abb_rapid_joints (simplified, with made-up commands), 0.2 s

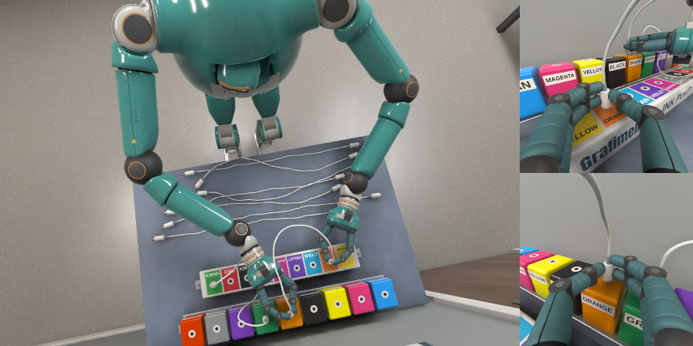R joints 75 30 -65 66 133 29 19, 757 -1 131, 91 41 -1, 41 -91 11, 6, tips 0 -10 144, 12 13 146, -12 14 147. L joints 49 50 -51 87 90 18 50, 655 148 70, 85 -52 -1, -52 -84 -12, 6, tips 0 10 145, 12 -12 146, -12 -13 147. Torso joints 438. Base. Camera 618 -48 992, -26 5 -97, 18 98 0
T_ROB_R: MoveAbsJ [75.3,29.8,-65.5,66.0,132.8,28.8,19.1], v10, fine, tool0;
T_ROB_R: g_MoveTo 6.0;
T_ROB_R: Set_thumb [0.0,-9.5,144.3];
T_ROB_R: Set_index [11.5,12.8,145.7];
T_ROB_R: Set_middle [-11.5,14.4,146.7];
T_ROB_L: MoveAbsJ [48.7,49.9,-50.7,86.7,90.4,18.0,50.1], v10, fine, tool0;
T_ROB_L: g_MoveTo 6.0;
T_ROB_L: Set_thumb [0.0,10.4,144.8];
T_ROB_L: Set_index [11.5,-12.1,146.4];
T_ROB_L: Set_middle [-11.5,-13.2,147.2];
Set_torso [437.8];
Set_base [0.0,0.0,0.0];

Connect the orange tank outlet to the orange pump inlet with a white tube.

T_ROB_R: MoveAbsJ [75.0,29.3,-65.6,64.5,132.4,28.0,19.6], v80, fine, tool0;
T_ROB_R: g_MoveTo 0.0;
T_ROB_R: Set_thumb [0.0,10.9,133.4];
T_ROB_R: Set_index [11.5,-3.3,139.5];
T_ROB_R: Set_middle [-11.5,-4.5,138.7];
T_ROB_L: MoveAbsJ [48.8,49.6,-51.2,85.7,89.8,17.6,51.2], v80, fine, tool0;
T_ROB_L: g_MoveTo 0.0;
T_ROB_L: Set_thumb [0.0,-11.5,132.8];
T_ROB_L: Set_index [11.5,5.4,138.5];
T_ROB_L: Set_middle [-11.5,7.5,138.1];
Set_torso [436.8];
Set_base [-0.2,0.0,0.0];
